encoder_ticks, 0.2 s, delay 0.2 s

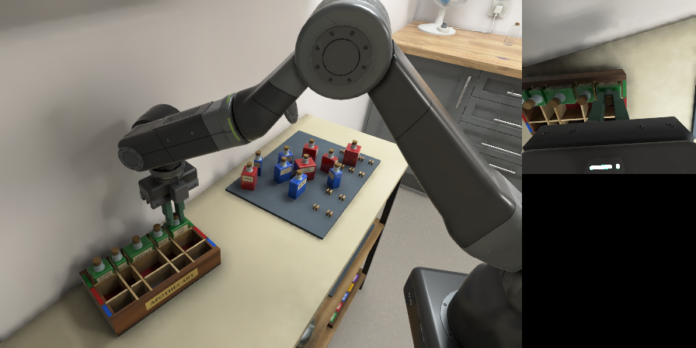R joints 6 58 59 0 63 29, 688 -136 92, 0 0 -100, -58 -81 0, 15. Torso joints 470. Base. Camera 432 375 638, 10 -79 -61, -99 -16 4
2121,2705,2717,2046,2769,2382,15,470,0,0,2048

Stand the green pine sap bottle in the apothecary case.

2120,2711,2716,2046,2764,2382,26,470,0,0,2048
